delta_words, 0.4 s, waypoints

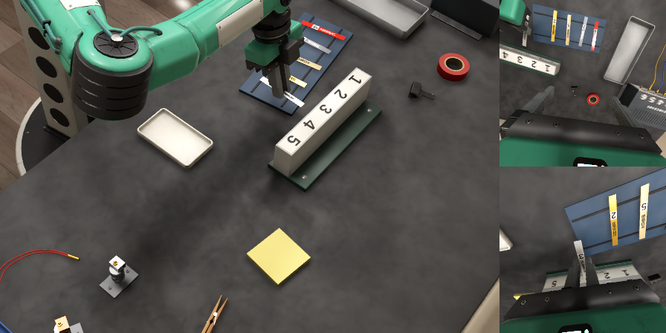R 102 998 913, 20 97 -17, 65 0 76, 11. L 309 815 1038, 0 100 0, 52 0 85, 110. Camera 1061, 4 81 59, 100 -4 0

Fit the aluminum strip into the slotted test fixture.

R right 15 up 1 near 9 ccw 1 close 11 L right 0 tipaway 0
